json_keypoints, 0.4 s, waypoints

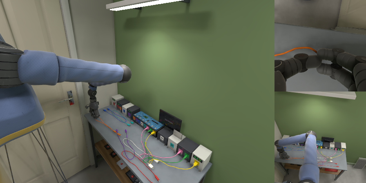R 610 149 34, -1 0 -100, 7 100 0, 0, tips 0 -9 159, 15 3 160, -15 4 160. Base. Camera 37 -882 814, 69 60 -41, 66 -75 1
{"arm": {"points": [610.6, 149.0, 153.9, 609.1, 139.3, 33.9, 610.6, 159.2, 33.9], "thumb": [0.0, -9.2, 158.9], "index": [15.2, 3.3, 160.2], "middle": [-15.2, 3.9, 160.2]}, "base": [0.0, 0.0, 0.000]}

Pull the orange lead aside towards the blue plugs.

{"arm": {"points": [616.0, 198.6, 142.0, 615.8, 189.5, 22.0, 615.4, 209.5, 22.1], "thumb": [0.0, -2.7, 154.9], "index": [15.2, -1.6, 157.4], "middle": [-15.2, -1.4, 157.3]}}
